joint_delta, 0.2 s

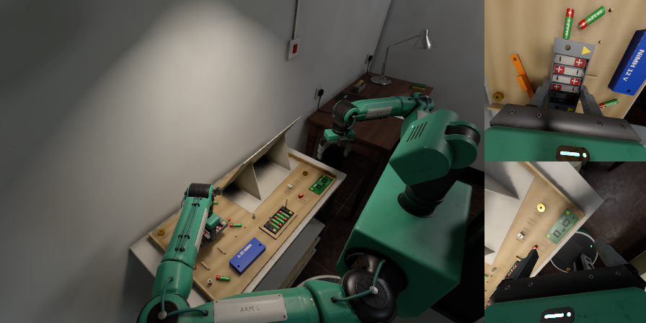R joints 126 79 -107 139 -72 96 -76, 355 -329 196, 1 0 -100, -69 -73 -1, 110. L joints 94 49 -97 106 91 -86 -36, 571 238 85, 1 0 -100, -100 6 -1, 57. Torso joints 523. Camera 137 567 882, 47 -59 -65, -79 -62 -1

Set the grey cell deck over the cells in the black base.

R500500500500500500500500 L519484518535522474550494
